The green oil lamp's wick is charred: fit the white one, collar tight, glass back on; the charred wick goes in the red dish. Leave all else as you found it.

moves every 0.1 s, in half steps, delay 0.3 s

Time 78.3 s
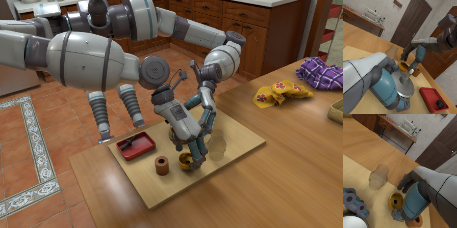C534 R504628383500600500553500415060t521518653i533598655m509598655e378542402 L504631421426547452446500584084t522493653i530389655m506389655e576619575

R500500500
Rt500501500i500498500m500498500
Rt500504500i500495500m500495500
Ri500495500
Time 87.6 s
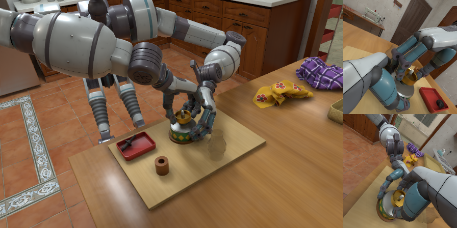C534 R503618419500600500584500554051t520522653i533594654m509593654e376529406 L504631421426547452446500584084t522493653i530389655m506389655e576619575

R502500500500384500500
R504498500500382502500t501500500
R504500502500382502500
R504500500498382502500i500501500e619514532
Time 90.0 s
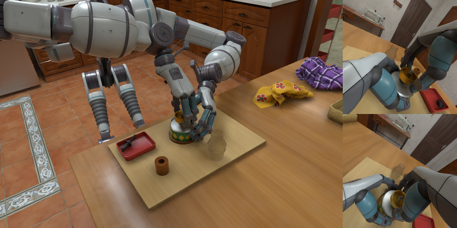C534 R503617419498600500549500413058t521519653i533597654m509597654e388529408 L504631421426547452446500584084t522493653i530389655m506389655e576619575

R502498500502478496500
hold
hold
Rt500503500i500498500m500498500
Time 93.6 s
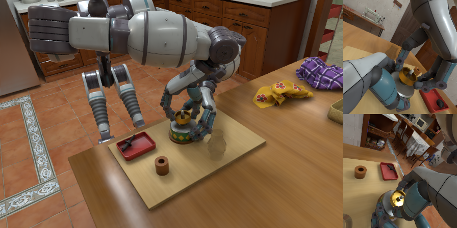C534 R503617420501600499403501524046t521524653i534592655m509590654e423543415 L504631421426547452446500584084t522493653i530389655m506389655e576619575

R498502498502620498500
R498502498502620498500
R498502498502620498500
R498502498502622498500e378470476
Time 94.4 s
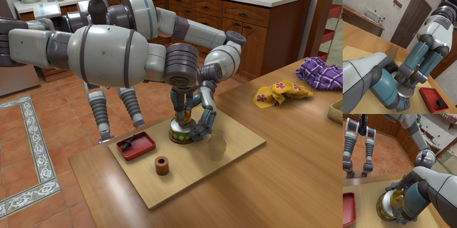C534 R503617419498600498533502595046t521524653i534592655m509590654e395544404 L504631421426547452446500584084t522493653i530389655m506389655e576619575

R498500500500548496500t499500500i500499500m500499500
Rt500499500i500501500m500501500
R500502498500498498500
R500500500500490500500t501500500i500501500m500501500
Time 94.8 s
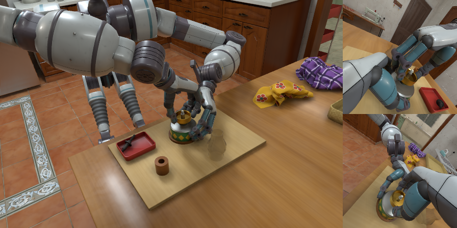C534 R503617420499600499586501552047t521524653i533592654m509590654e378527407 L504631421426547452446500584084t522493653i530389655m506389655e576619575

R500500500500480500500t500499500i500501500m500501500
R500502500500454500500t500495500i500505500m500505500
R500502498500420500500m500506500
R500504500500394500500t500497500i500503500m500506500
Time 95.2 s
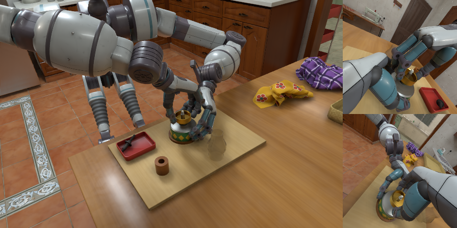C534 R503617419499600500585501553050t522522653i534593655m509592654e377527407 L504631421426547452446500584084t522493653i530389655m506389655e576619575

R502502500500384500500m500502500e605570496
R502502502500382502500t500501500
R502498502500382502500
R502500502500382502500e617520530
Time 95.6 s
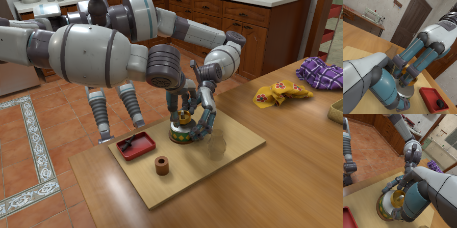C534 R503617419501600499551501586059t521518653i534598655m509598654e385541403 L504631421426547452446500584084t522493653i530389655m506389655e576619575

R502500500498382502500
R502500502496382504500
R500502502496382504500e578486537
R502500500498382502500
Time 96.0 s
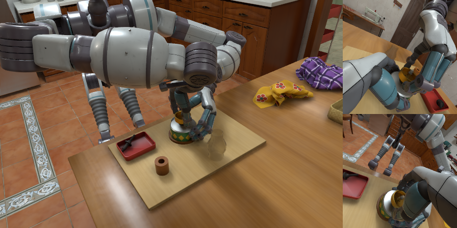C534 R503617419502600501462500593059t522518653i534597655m509598654e406549406 L504631421426547452446500584084t522493653i530389655m506389655e576619575

R500498500498382502500
R500496500496382502500e516458520
R500498502496382500500e503428523
R500496502496382500500e492394531
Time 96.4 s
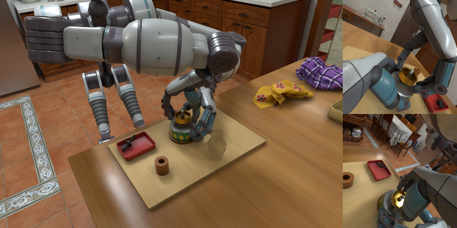C534 R503618419502600502407501536059t522518653i534597655m509598654e421548412 L504631421426547452446500584084t522493653i530389655m506389655e576619574

R500500502496382500500e475404523
R498498500496382500500
R498500498498382498500
R498498498500382498500e413488468
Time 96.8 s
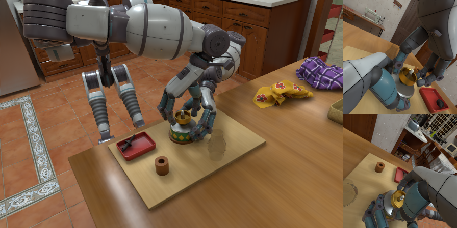C534 R503617419501600501410501456059t522518653i534597655m509598654e422536417 L504631421426547452446500584084t522493653i530389655m506389655e576619575

R498498500500380498500
R500498500500380498500e385530450
R498500500500382496500
R498500500500386496500
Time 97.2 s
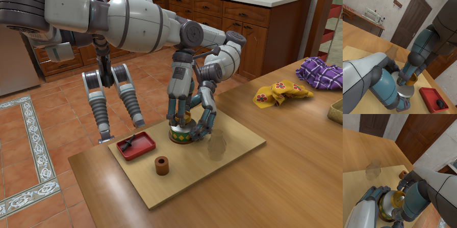C534 R503617419499600501461501408059t522519653i534597655m509598654e410527415 L504631421426547452446500584084t522493653i530389655m506389655e576619575

R498498500500388496500
R500498502500400496500
R498500500503426494500
R500500500503454494500
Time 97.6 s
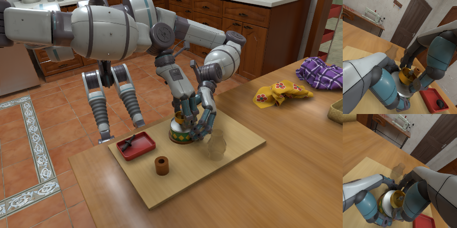C534 R503617419498600500549501413059t522519653i534597655m509598654e388532406 L504631421426547452446500584084t522493653i530389655m506389655e576618575

R500498500502478496500
hold
hold
Rt500503500i500497500m500497500
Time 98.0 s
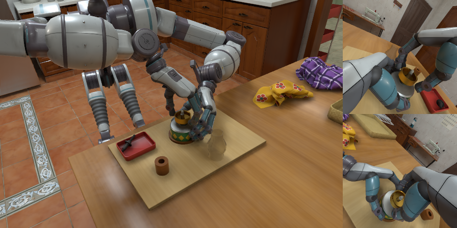C534 R503617419499600500583500444059t522519653i534597655m509598654e373538402 L504631421426547452446500584084t522493653i530389655m506389655e576619575

R500500500500500500500t500505500i500495500m500495500
Ri500495500
Rt500504500i500495500m500495500 Lt498482499i499511500m501508499
Rt500499500i500495500m500495500
Ri499500500m500495500
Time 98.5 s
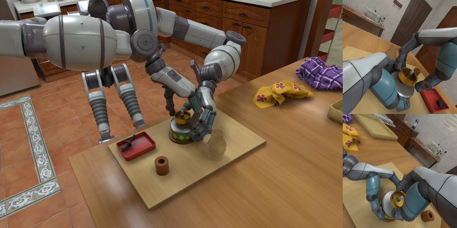C534 R503617419500600500583500445054t522521653i534595655m509596654e372539402 L504631421426547452446500584084t522493653i530389655m506389655e576619575

Rt500505499i499498499m500498499
Rt501513498i499495499m500497498
Rt501520497i500491499m500494498
R500500500t501518497m500493498
Rt501518497i499490498m500492498
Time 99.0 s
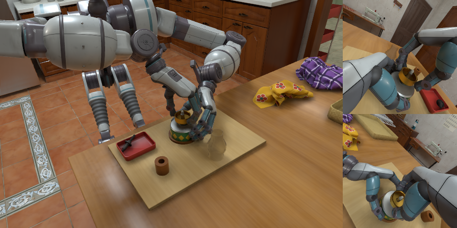C534 R503617419500600500583500445050t522521653i533592655m509591655e372539402 L504631421426547452446500584084t522494653i530390655m506389654e576619575

Ri499490498m500491498
hold
Rm500492498
hold
R500500500500502500500e500492502
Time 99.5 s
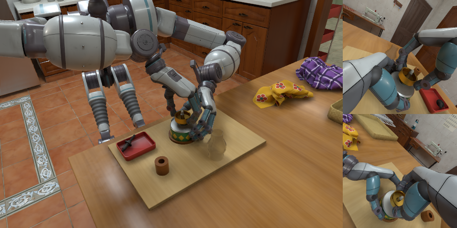C534 R503617419500600500583500445046t522524653i534591655m509591654e372539402 L504631421426547452446500584084t522494653i530390655m506389654e576619575

R500500500500518500500e515484506
R500500500500538500500
R500502500500566502500
R500502500500590502500
R502502500500608502500e612472525
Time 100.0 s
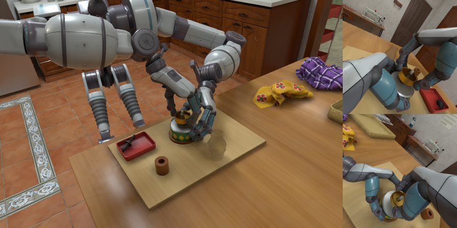C534 R503617419500600500581500441046t522524653i534591655m509591654e373538403 L504631421426547452446500584084t522493653i530389655m506389654e576619575

R502502500500616504500
R502502500500620504500
R502502500500620504500e621504534
R500502500500620504500e607506535
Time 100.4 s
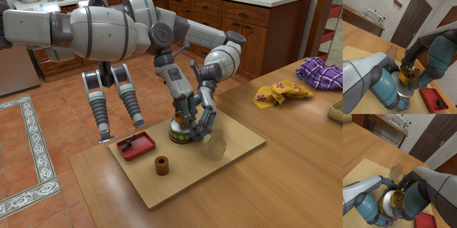C534 R503617419501600502536501407046t521524653i534591654m509591654e387534405 L504631421426547452446500584084t522493653i530389655m506389654e576619575

R500502500499618506500e602490544
R502502500500618504500e588490542
R502502500500620504500
R500502498502620502500e541566497
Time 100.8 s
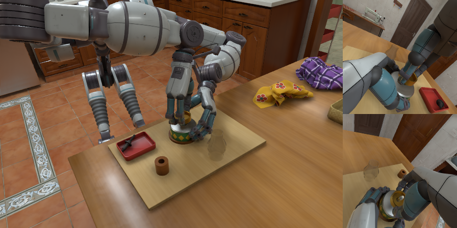C534 R503617419502600501446502416046t521524653i534590654m509590654e409533412 L504631421426547452446500584084t522493653i530389655m506389654e576619575

R500502498502620502500e518584482
R500504498502620502500e508562485
R500502498502620502500t504518497e496510496
R500502498502620500500
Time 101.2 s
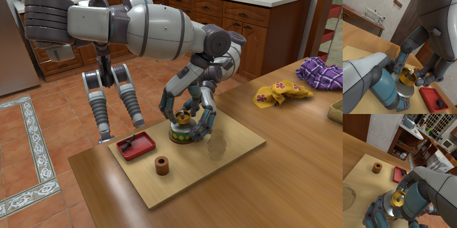C534 R503617420501600499402501482046t521524653i534590654m509591654e422537416 L504631421426547452446500584084t522493653i530389655m506389654e576619574

R500502498502620498500e456500477
R500502496502618498500
R500502498502618498500e418514460
R500502498504618498500 Lt500482500
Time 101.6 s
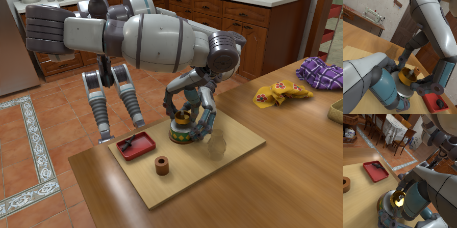C534 R503617420500600498415501552046t521524653i534590654m509591654e422543414 L504631421426547452446500584084t522493653i530389655m506389654e576619574

R498502496504618498500
R498500496502618496500
R498500498500620496500e383448488
R498500498500620496500
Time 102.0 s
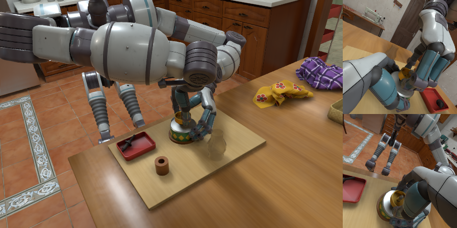C534 R503617420499600498480502598046t522524653i534590654m509590654e407544407 L504631421426547452446500584084t522493653i530389655m507389654e576619575

R500500498500620496500
R498500498500596496500t502509498i499495499m500496499
R498500500500550496500t499500500i500499500m500500501
R500500498500514496500t500499500i500501500m500501500
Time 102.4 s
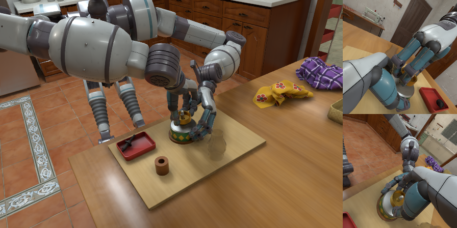C534 R503618419498600499566502575046t522524653i534591654m509590654e386534405 L504631421426547452446500584084t522493653i530389655m506389654e576619575

R500502498500498496500
R498500498500490498500t501500500i500501500m500501499
R500500500500480500500t500499500i500501500m500501500
R502502498500456500500t500495500i500505500m500505500
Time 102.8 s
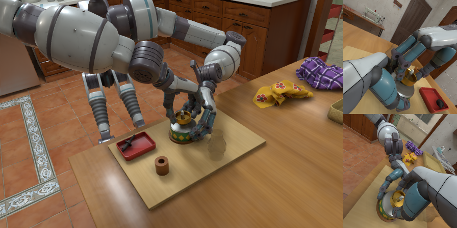C534 R503618419499600500587501550050t521522653i534592655m509592655e379522409 L504631421426547452446500584084t522493653i529389655m507389654e576619575

R502502498500420500500t500496500i499505500m500505500
R500502498500394500500e575590478
R502502500500384500500i499501500m500501500
R504500502500382500500
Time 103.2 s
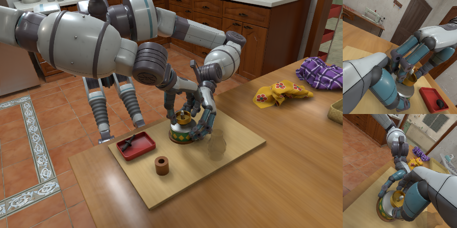C534 R503618419499600499574501568055t521519653i534595655m509595654e380528407 L504631421426547452446500584084t522493653i529389655m507389654e576619575

R502500502500382502500t500501500e618534522
R502500502500382502500
R502500502498382502500
R502500500498380502500e594496539
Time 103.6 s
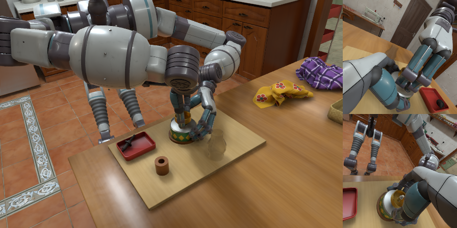C534 R503618419501600500502500600059t521518653i533598655m509598654e396544404 L504631421426547452446500584084t522493653i529389655m507389654e576619575

R502500502498382502500
R502500502496382502500
R502498502496382502500
R500498502496382502500
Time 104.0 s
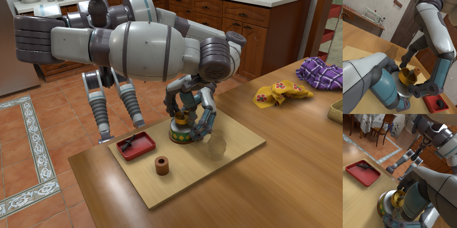C534 R503618419502600501436501577058t522519653i533597655m509597654e415547410 L504631421426547452446500584084t522494653i529389655m507389654e576619575

R500498502496382500500e501458512
R502500500496382500500e490420521
R500498500498380500500e470416515
R500498502498380500500
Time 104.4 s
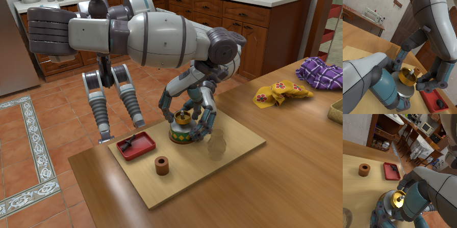C534 R503618419501600501400501506058t522519653i533597655m509597654e423544414 L504631421426547452446500584084t522493653i529389655m507389654e576619575

R498500500498382498500
R498500498498382498500
R498500500500382498500
R500498502500382498500
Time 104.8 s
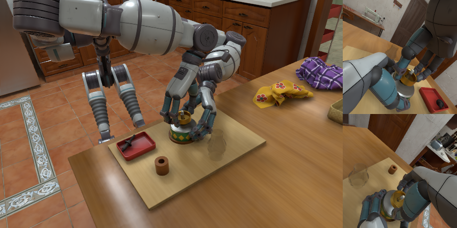C534 R503618419500600501435501424058t522519653i533597655m509597654e418531416 L504631421426547452446500584084t522493653i529389655m507389654e576619575

R500498500500382496500
R500498500500384496500
R498498500500388496500e379526470
R498498502502400496500
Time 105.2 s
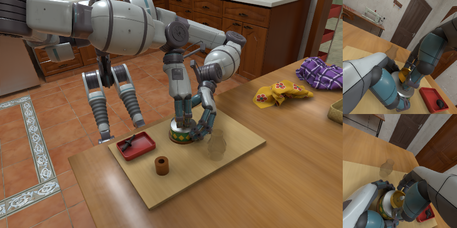C534 R503618419498600501501501400058t522519653i533597655m509597654e400528410 L504631421426547452446500584084t522493653i529389655m507389654e576619575

R500498502502424496500
R502500500502452496500
R502498500500478496500
hold
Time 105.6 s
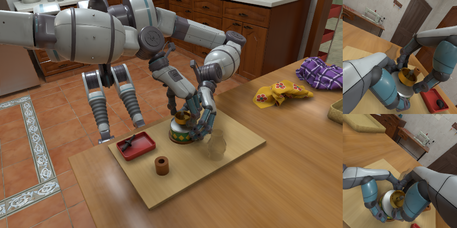C534 R503618419498600500570501428058t522519653i533597655m509597654e378532405 L504631421426547452446500584084t522493653i529389655m507389654e576619575

hold
Rt500503500i500497500m500497500
Rt500505500i500495500m500495500
hold
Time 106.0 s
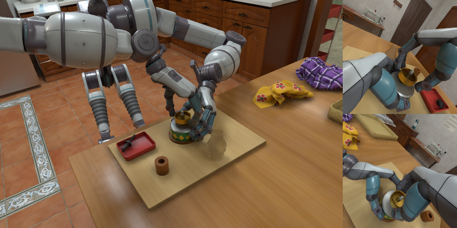C534 R503617419499600499583500445058t522519653i533597655m509597654e373535403 L504631421426547452446500584084t522493653i529389655m507389654e576619575

Rt500504500i500495500m500495500
Rt500499500i500495500m500495500
Ri501500500m500499500
Rt500506499i500498499m500499499
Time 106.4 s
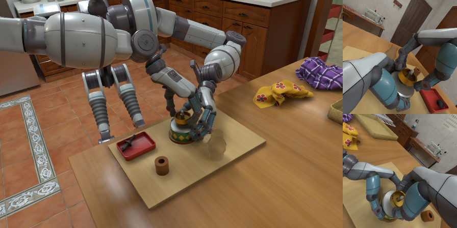C534 R503617419500600500583500445051t522522653i533593655m509593654e372536403 L504631421426547452446500584084t522493653i529389655m507389654e576619575

Rt501514498i500496499m500496499
Rt501520497i499492499m500493498
Rt501518497
Rt501518497i499491499m500491498
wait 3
R500502500502520500500
R500502500502546500500e537482508
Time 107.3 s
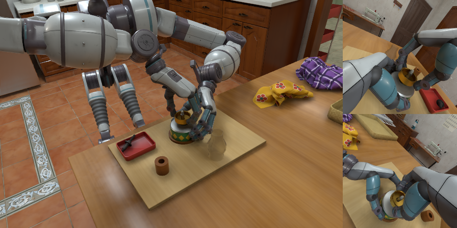C534 R503618419500600500583500445047t522524653i534591655m509591654e372536403 L504631421426547452446500584084t522493653i529389655m507389654e576619575

R500502500500576502500
R502502500500598502500e598466523 Lt499482500i501511501m499507500
R502502500500610502500
R500502500500612504500
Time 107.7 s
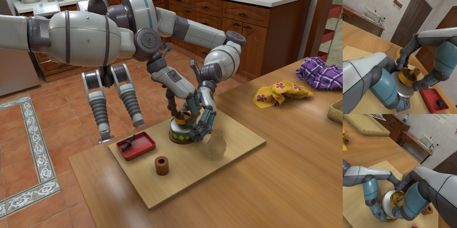C534 R503618419500600501570501429047t521524653i534591655m509591654e375534404 L504631421426547452446500584084t522493653i529389655m507389654e576619575

R500502500500612504500e619492534
R502502500500612504500
R502502500500614504500
R500504500500614504500e591520529
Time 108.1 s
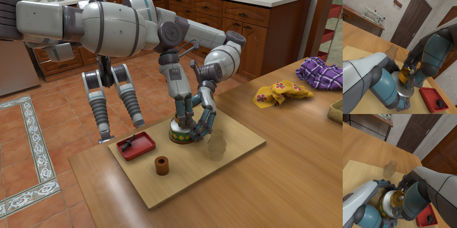C534 R503618419501600501503501400047t521523653i534591655m509590654e395530408 L504631421426547452446500584084t522493654i530389655m506389655e576619575

R500504500500612504500t503519497e580496537
R500502500502612504500
R502502498502612502500e541564497
R500504498502614502500e520588480
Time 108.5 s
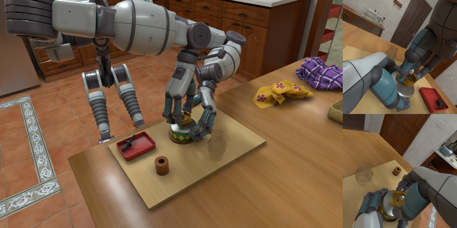C534 R503618419502600500439501421047t521523653i534590655m509590654e414532414 L504631421426547452446500584084t522493654i530389655m506389655e576619575

R498504496502612502500
R500502498502612502500e494552483
R500502498502612500500
R498504498502614500500
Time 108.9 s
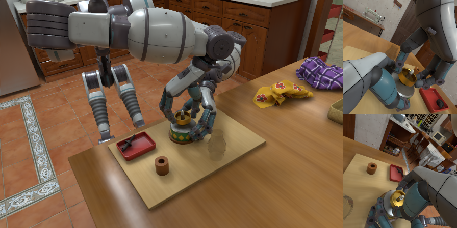C534 R503618420501600499401501487046t521524653i534591655m509590654e423540415 L504631421426547452446500584084t522493654i530389655m506389655e576619575

R498502498502614500500
R500502498502612500500
R500502498502600498500
R498502498502584498500t504518497
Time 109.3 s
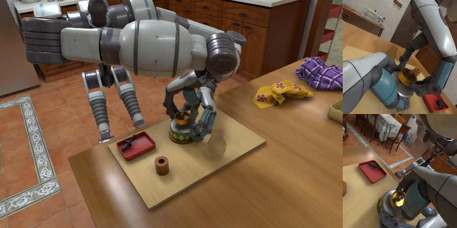C534 R503618419500600499420501560046t521524653i534591655m509590654e420548412 L504631421426547452446500584084t522493654i530389655m506389655e576618575

R498502500502570498500e432492480 Le500502500
R500502500502560498500
R500502500502550498500
R500502498502540498500t507518497
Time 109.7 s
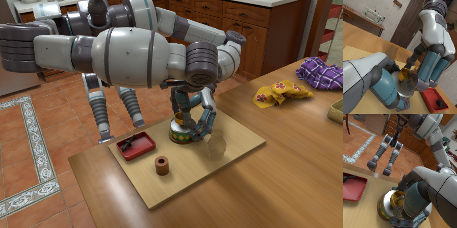C534 R503618419499600498482501598046t520524653i534590655m509591654e406550406 L504631421426547452446500584084t522493654i531389655m506389655e576618575

R500502500502524498500
Rt510518497
Li498511500m501508499
R500502500500502498500
